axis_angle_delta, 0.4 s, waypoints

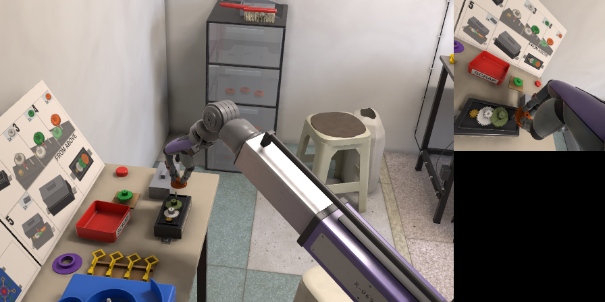R 704 -335 103, 0 0 -100, 96 -28 0, 8, tips 15 36 122, 23 58 122, 6 59 123, -8 29 71, -17 31 63. Base. Camera 316 646 827, 22 -82 -52, -96 -28 3

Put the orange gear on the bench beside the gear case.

position: -1.2 -7.3 -3.6; gripper: 0.0; thumb: 0.0 0.5 -0.2; index: 0.0 -0.2 -0.1; middle: 0.0 -0.3 -0.1; ring: -0.1 0.0 -0.3; little: 0.1 0.0 -0.1
base: 0.0 0.0 0.0
